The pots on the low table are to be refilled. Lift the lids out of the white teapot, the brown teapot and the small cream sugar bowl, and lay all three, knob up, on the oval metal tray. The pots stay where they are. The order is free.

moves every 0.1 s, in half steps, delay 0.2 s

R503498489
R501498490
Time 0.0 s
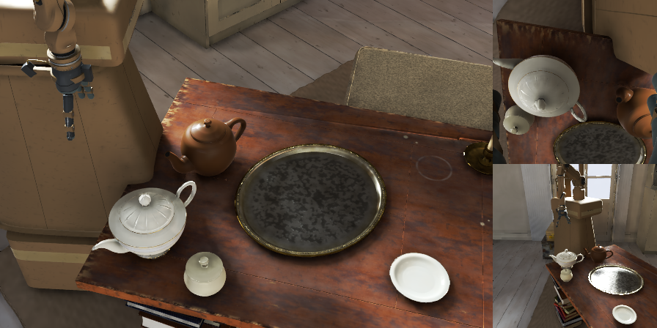C545 R416702485500600500506500600106t500437622i510562623m490562623e417594490

hold
R502500492
R503500489501502502500t500503500i500497500m500497500
R502494487501506502500t500509500i500491500m500491500
R510484476501510497500t500512500i500488500m500488500
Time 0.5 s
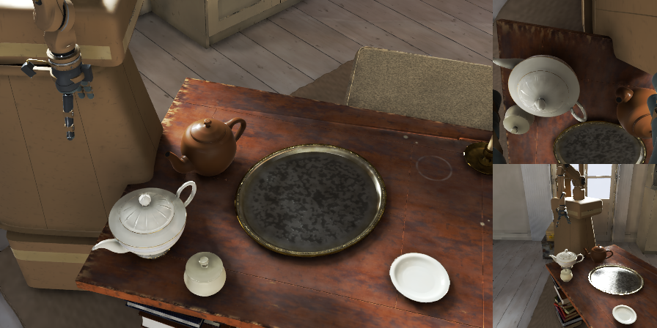C545 R415702485500600500506500600106t500437622i510562623m490562623e416594490

R513480470502516495500t500511500i500489500m500489500
R515472466502530495500t500508499i500490499m500490499e484468529
R522458462499558494500t500507500i500489500m500489500e487460554
R531436457498590492500t500506500i500489500m500489500e487446574
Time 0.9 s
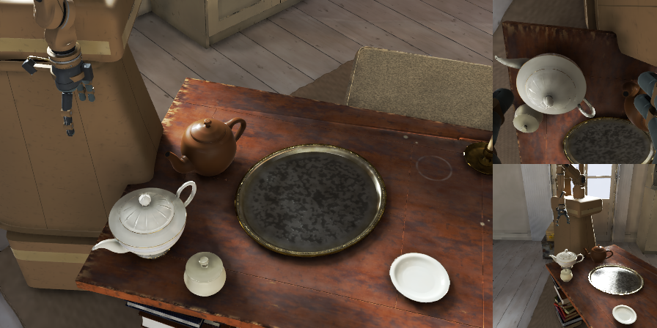C545 R417699482501600498516502599086t500449623i510550624m490550624e417592488

R537412456501618490500t500506500i500488500m500488500
R530390460507642492500t500507500i500489500m500489500
R524388461511660491500t500507500i500496500m500496500
R521394463511670491500t500508500i500495500m500495500
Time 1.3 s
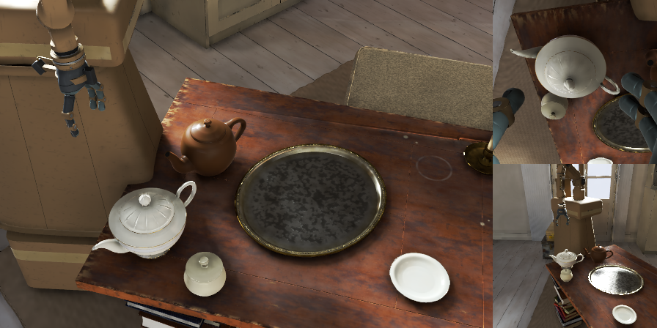C545 R424696477510599493545502589066t500456623i510537623m490537623e417589494

R523404467509668488500t500508500
R527418471508656482500t500499500i500498500m500498500
R531438478505632476500t500510498i500489498m500489498
R531456482504602475500t500504500i500499500m500499500
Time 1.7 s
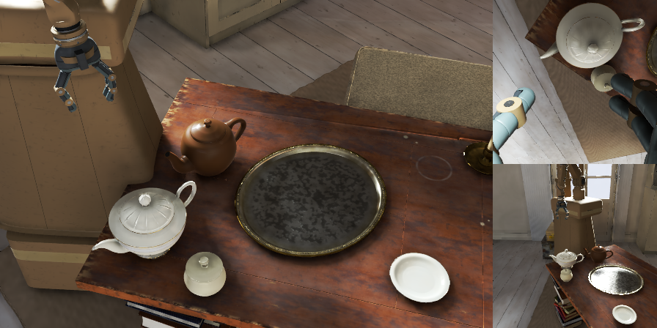C545 R428679472511599489598492519052t500465623i510531623m490531623e417579505

R531462485506590474500t500509499i500494499m500494499
R531462485508588473500t500500501i500504501m500504501
R529462486509588472500t500499500
R529462486512588468500
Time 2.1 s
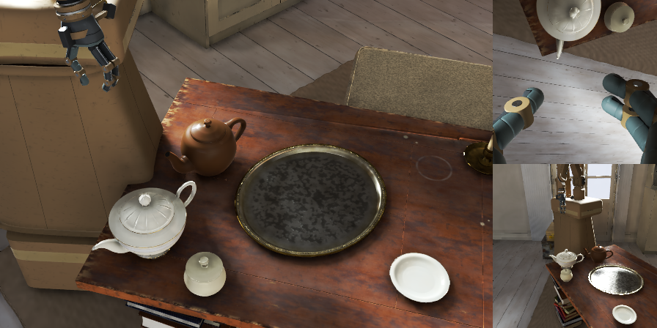C545 R434668469517597481578475442041t500471622i510527623m490527623e416575512

R529464486513586465500i500502500m500502500
R529464486514586464500
R527464487516584463500
R527466487518580462500
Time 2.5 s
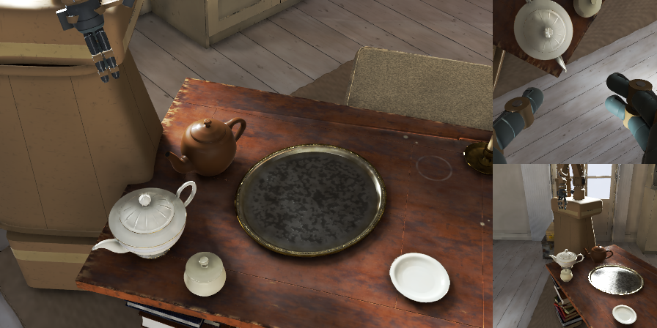C545 R440659467526593475517470406047t500469622i510530623m490530623e415572517

R527468487522584462500e483496551
R523474487522570465500
R519478489518548476500e478524563
R513486490513530483500e477532568
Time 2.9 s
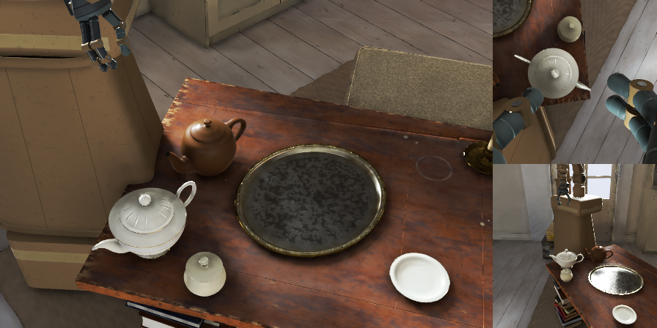C545 R445652465538586466454486412047t500469622i510530623m490530623e415566516

R508492493510510497500e478536563
Re480530555
Re482530554
Re482532554
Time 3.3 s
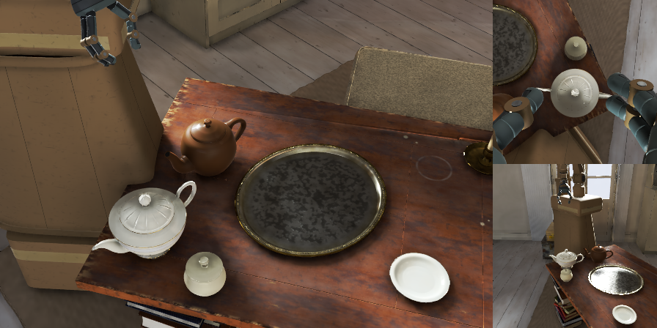C545 R447650465542583463438496422047t500469622i510530623m490530623e415566518

Re487506535
Re489494525
R504504495499500498500
R503512496496500497500e488496523
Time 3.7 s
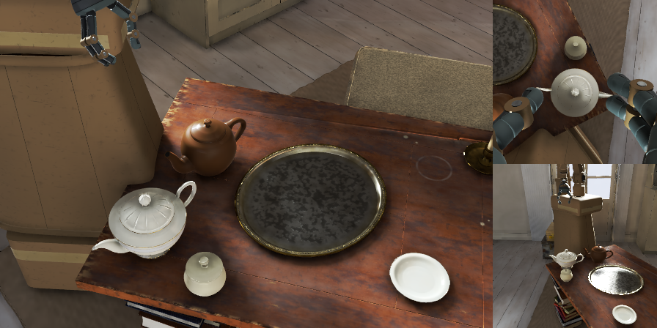C545 R447649465541584464438496422047t500469622i510530623m490530623e415564516

R503516496e488506527
R503524496e488512527
R503532496e489520525
R503538496e489526525
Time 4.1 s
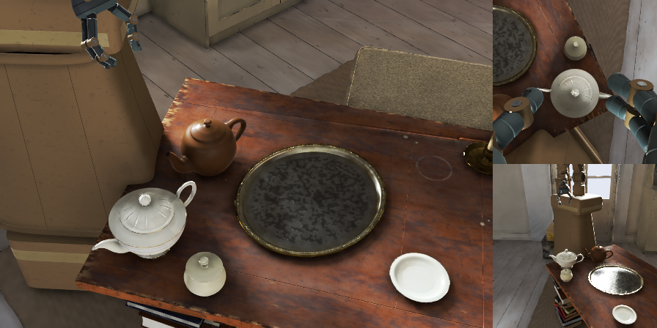C545 R447652465542583462437496422047t500469622i510530623m490530623e415567516

R503544496e489530522
R503550496e491532517
R503550496e491532517
R503548496e490532519
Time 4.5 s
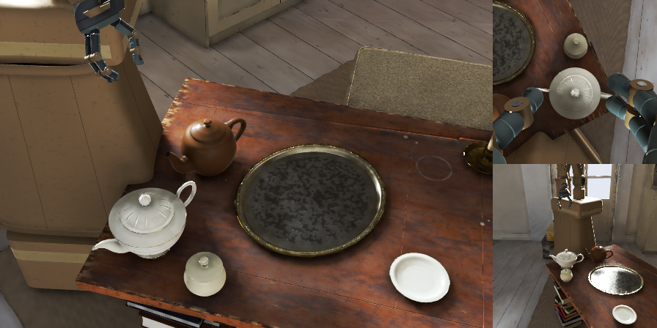C545 R447660465542583462438496422047t500469622i510530623m490530623e415573516

R503544496e489530522
R503542496e488530523
R503542496e488530523
R503544496e489530522
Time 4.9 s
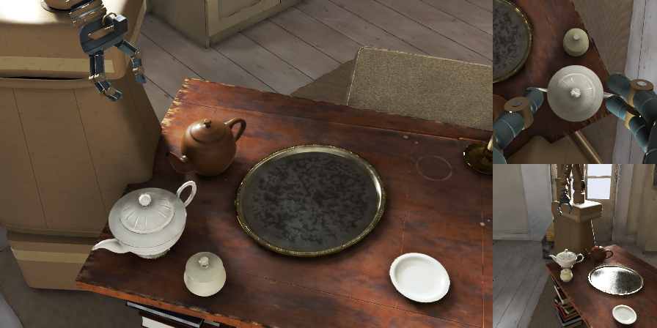C545 R447670465542583462437496422047t500469622i510530623m490530623e416583515

R502542495e488530523
R502542495e488530523
R503544496e489530522
R503544496e489530522
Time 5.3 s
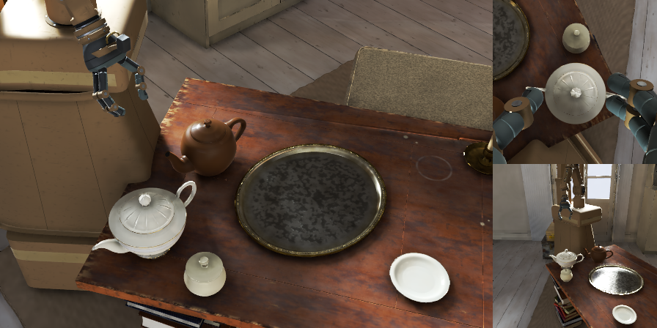C545 R447680465542583462438496422047t500469622i510530623m490530623e416594515

R503540496e489530525
R503542496e489530522
R503544496e488530520
R501546497e490530519
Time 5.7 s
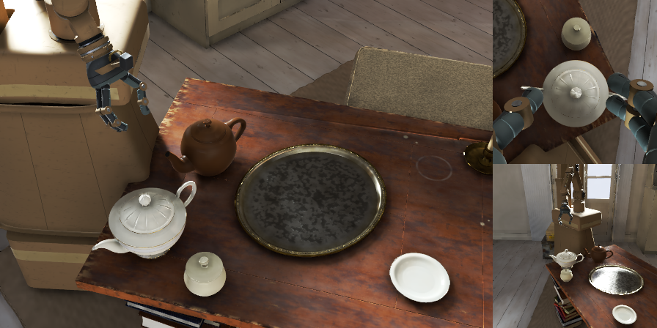C545 R447688465542583462437496422047t500469622i510530623m490530623e416601515

R501544497e489530522
R503540496e489530525
R503542496e489532522
R503544496e490532519
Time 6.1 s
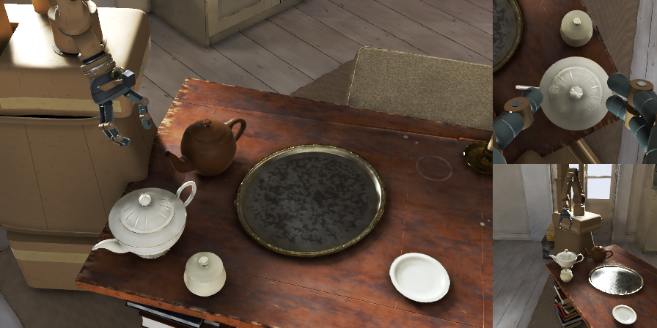C545 R447698465542583462437496422047t500469622i510530623m490530623e416612515

R503542496e489530522
R503544496e490532519
R501546497e490532519
R501544497e491532521
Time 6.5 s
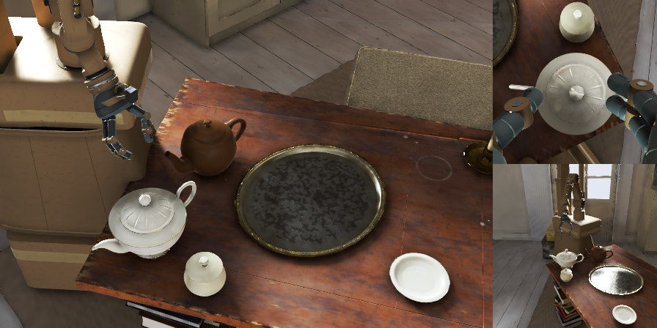C545 R447706465542583462437496422047t500469622i510530623m490530623e416619515

R503542496e491532521
R503544498e491532521
R502544499e490532519
R501542497e490530519
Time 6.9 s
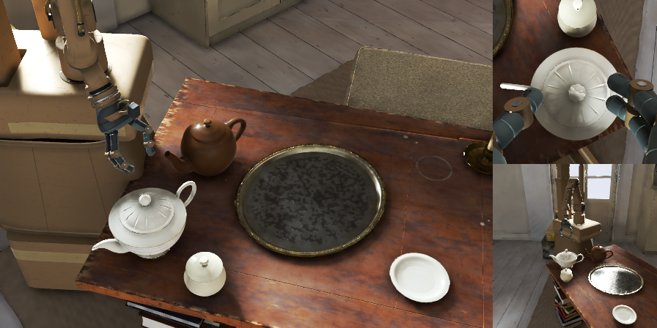C545 R447715465542583462437496422047t500469622i510530623m490530623e415629515

R503540496e490530519
R503540496e491530521
R501538497e490530524
R501532497e489528529
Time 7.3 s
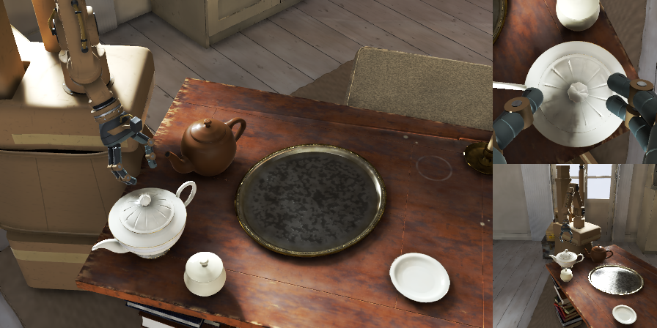C545 R447725465542583462438496422047t500469622i510530623m490530623e415639515

R503524496e490518526
R503516496e491506521
hold
hold
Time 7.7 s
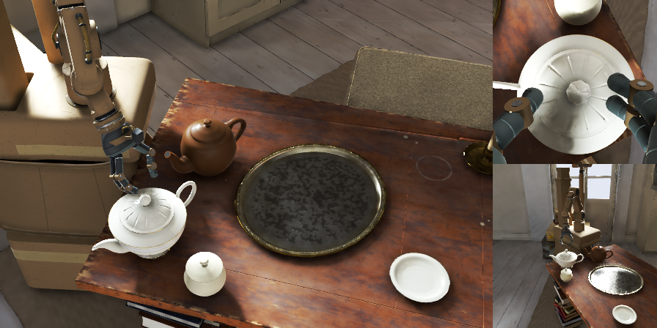C545 R447731465542583462437496422047t500469622i510530623m490530623e415645517

hold
hold
R503514498496506497500t500502500i500499500m500499500
R505526497491510496500t500504499i500496499m500496499
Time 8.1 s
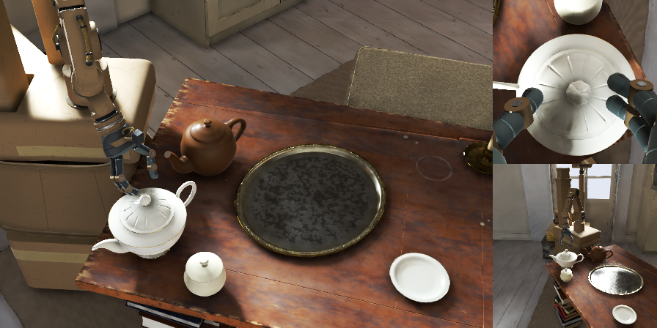C545 R447731464542583462437496422047t500469622i510530623m490530623e415645517

R503542496489510497500t500504500i500496500m500496500
R500552496489510497500t500504500
R497546495493510499500t500500501i500499500m500499500
R497532495t500505500i500495500m500495500
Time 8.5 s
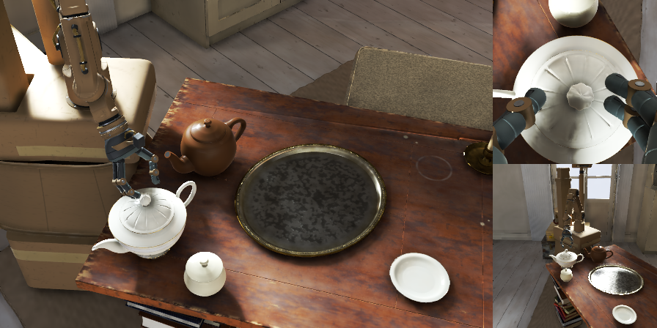C545 R448737464542579455432494427041t500472622i510527623m490527623e418648511

R501518497t500510500i500489500m500489500
Rt500512500i500488500m500488500
Rt500512500i500488500m500488500
Rt500504499i500497499m500497499
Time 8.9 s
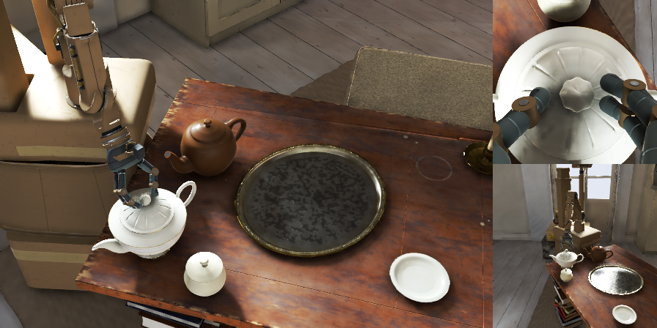C545 R447743464540578452430492429028t500479622i510521623m490521623e419651508

Rt500506497i500495498m500497498
Rt500508496i500494497m500496498
Rt500507497
Rt500508497i500492497m500494498
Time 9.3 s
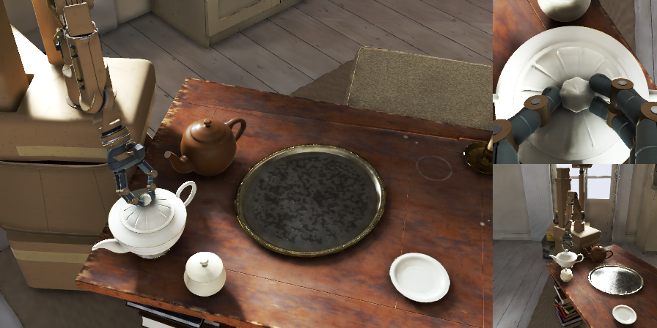C545 R447743464540578452430492429018t500483622i510517623m490515623e419651508

Ri500492498
hold
R501498497m500495499
R501492497
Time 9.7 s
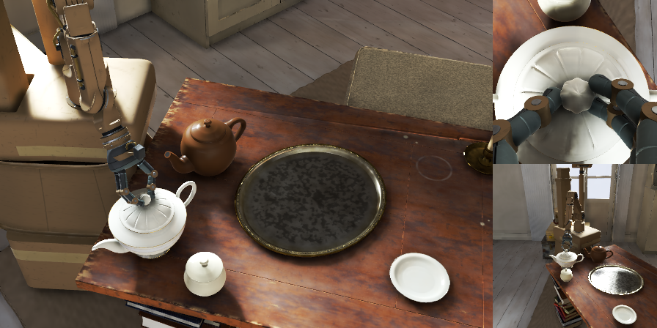C545 R447743464540578452430492429017t500484621i510517623m490515622e419651508

R503478498
R503462498
R503454498t500509497i500491497m500494498
R503458496t500510497i500490497m500493498
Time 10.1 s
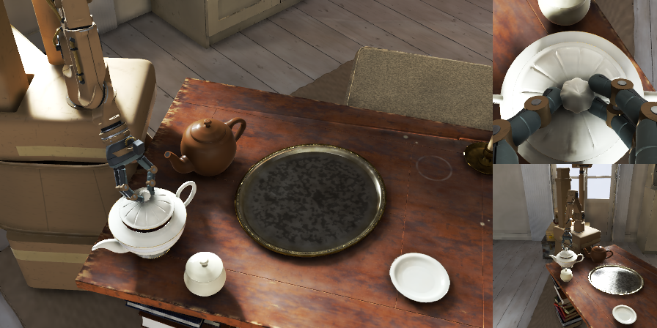C545 R447738464540578452430492429017t500484621i510517623m490515623e418649510

R503474496t500512495i500489496m500492497
R501494497
hold
hold
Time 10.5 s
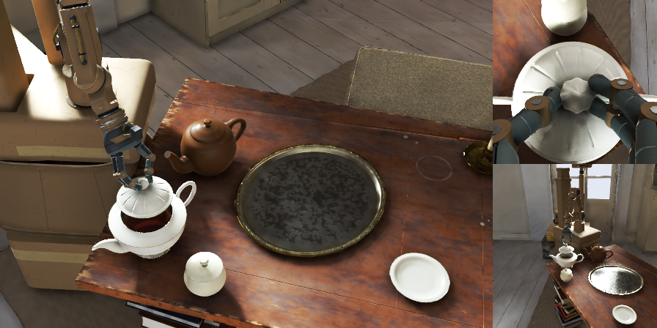C545 R447730464540578452430492429016t500485622i510516623m490514623e415645519

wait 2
R503506498
R505508497
R504508495
hold
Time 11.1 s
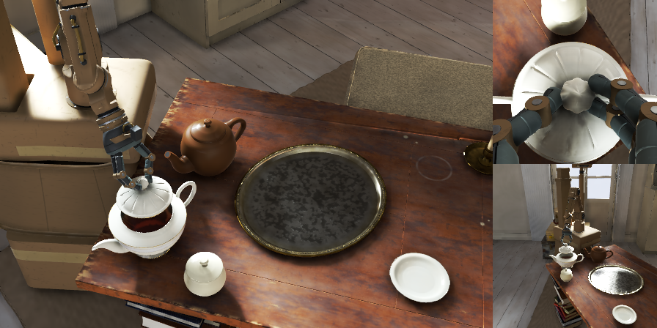C545 R447730464540578452430492429016t500485621i510516623m490514622e416645518

hold
R521504509499498498500
R543502519497496499500
R565502530496494497500
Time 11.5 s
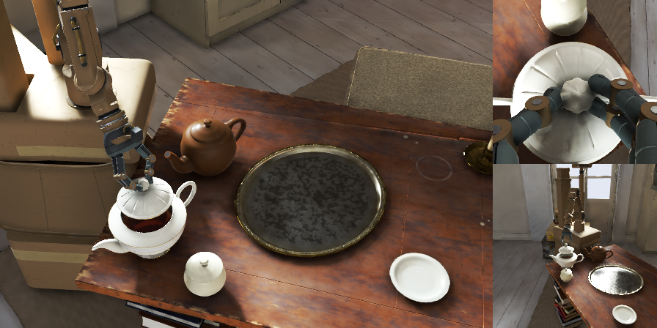C545 R448731464540578452430492429016t500485621i510516623m490514622e416645518

R583502541496492497500
R595502545496490497500
R598502548498488497500
R598502548498488497500
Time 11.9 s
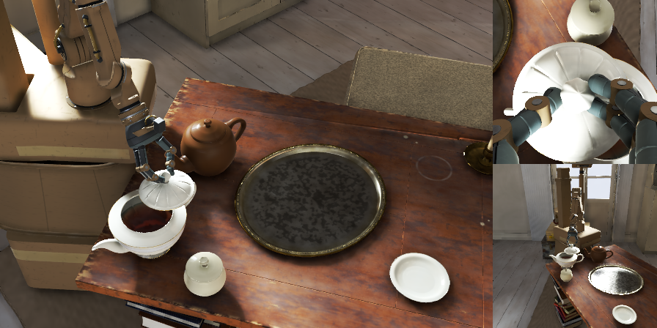C545 R460730470543576451433491426016t500485621i510516623m490514622e420645521

R600502547498488497500
R600502547500488496500
R599502550501488497500
R599504550501486497500
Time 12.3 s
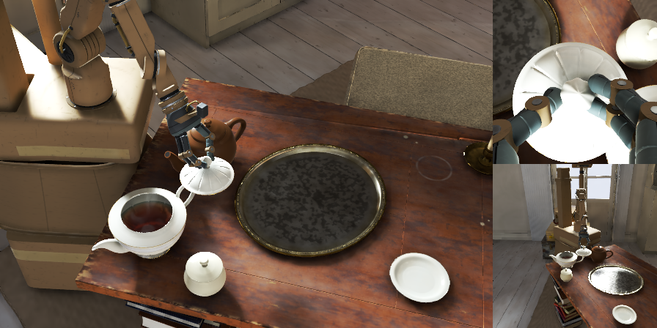C545 R482730481547575453439490422016t500485621i510516623m490514622e430647523

R600506547501484497500
R601508544502484499500
R602512546502482499500
R602516546499482498500
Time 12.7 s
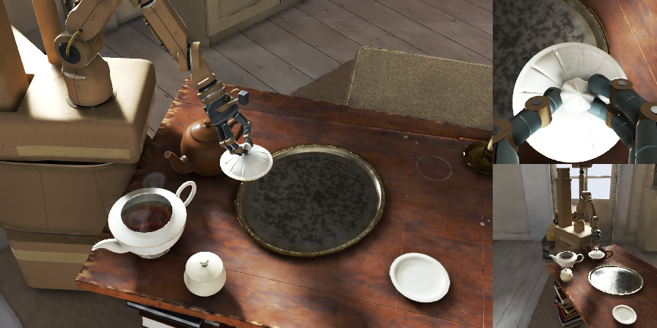C545 R503731493552574458446490416016t500485621i510516623m490514622e441652526

R601520544499482498500
R599530541501482497500
R597542537501484497500
R585560532501486497500
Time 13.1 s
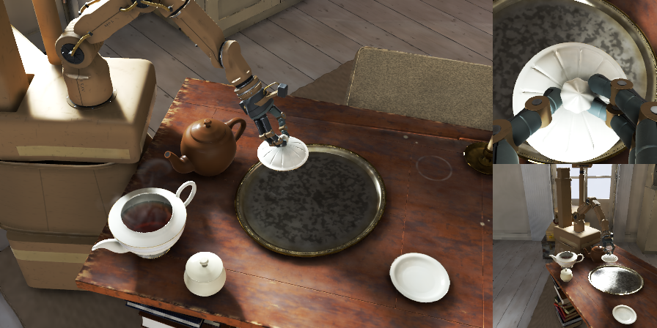C545 R526737505558574466459490409016t500485621i510516623m490514622e455666530

R571576524499488498500
R554586515499492498500
R538588506501496497500
R523570501
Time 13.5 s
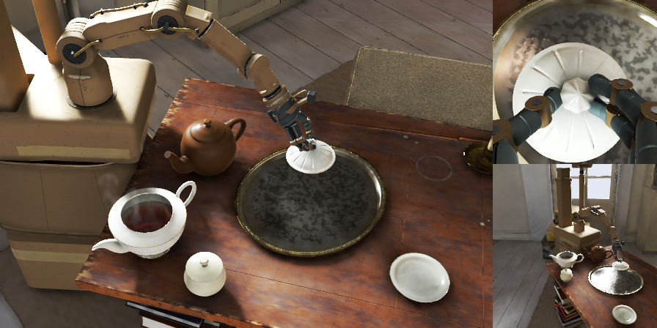C545 R542751513561574471467490406016t500485621i510516623m490514622e465686532

R517550497
R513536495
R511524496
R511512496
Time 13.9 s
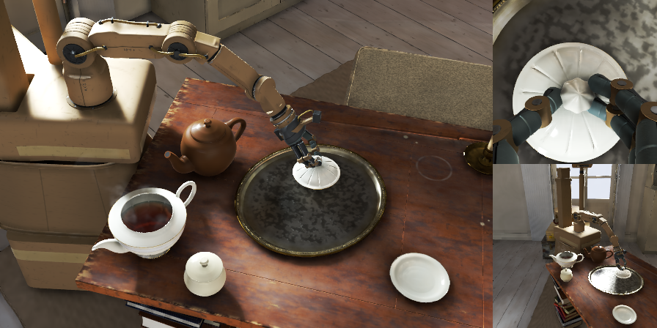C545 R545765514562573472468491406016t500485621i510516623m490514622e466697532

R511508496t500511496i500488496m500493498
hold
hold
Rt500506498i500494498m500496499
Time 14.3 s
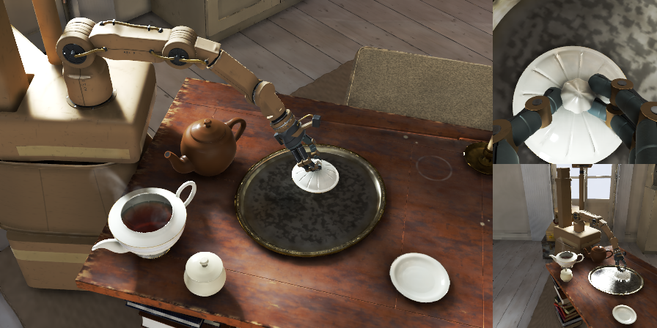C545 R545766514562573472468491406016t500485621i510517623m490514622e466698532

Rt500500499i500499500m500499500
Rt500499500i500501500m500501500
Rt500498500i500502500m500502500
Rt500498500i500502500m500503500
Rt500497500i500503500m500503500
Rt500494500i500505500m500508500
Rt500494501i500504500
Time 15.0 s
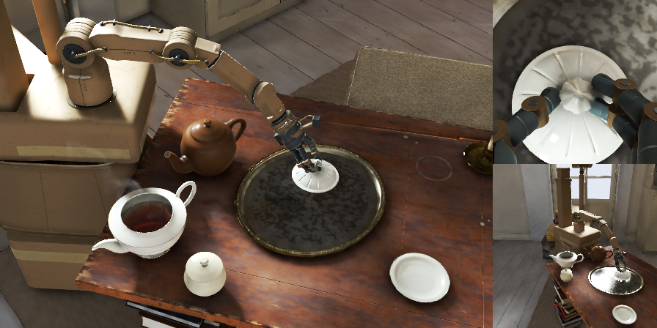C545 R545767514562573472468491406021t500482621i510519623m490516622e466699532

Rm500505501
hold
R510496497t500495500i500505500m500505501
R508478498
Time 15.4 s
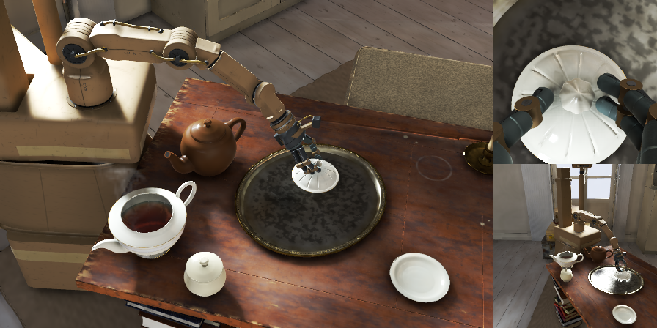C545 R545767514562573472468491406032t500476622i510523623m490523623e466699532

R489468501501504502500t500496500m500504500
R458468510502510503500
R429468517503514505500
R411464521503518505500
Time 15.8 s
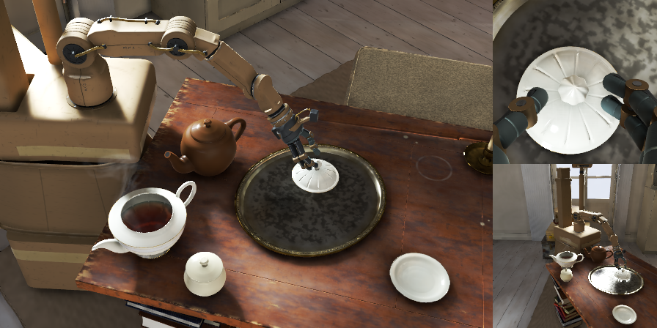C545 R541761514561574471466491406040t500472622i510527623m490527623e466692532

R404458522503520505500
R406454521502520503500
R407452518500518504500
R407450518501518506500
